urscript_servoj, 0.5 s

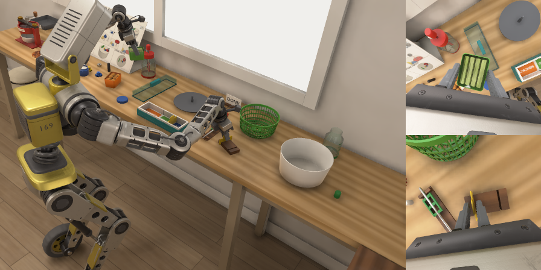R joints 66 31 -57 66 -129 81 33, 633 -252 42, 36 -4 -93, -10 -99 0, 15. L joints 80 57 -49 99 -108 105 9, 507 331 245, 40 3 -91, -37 -91 -19, 59. Torso joints 345. Base. Camera -325 -1254 1081, 51 62 -60, 81 -59 8
servoj([1.1477, 0.5340, -0.9878, 1.1586, -2.2549, 1.4177, 0.5774]) # right
rq_move(220) # right
servoj([1.3905, 0.9969, -0.8538, 1.7299, -1.8811, 1.8251, 0.1511]) # left
rq_move(117) # left
set_torso([0.345])
set_base([0.000, 0.000, 0.0000])

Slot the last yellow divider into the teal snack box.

servoj([1.1450, 0.5311, -0.9895, 1.1511, -2.2571, 1.4088, 0.5747]) # right
rq_move(254) # right
rq_move(126) # left
set_base([0.000, 0.000, 0.0001])
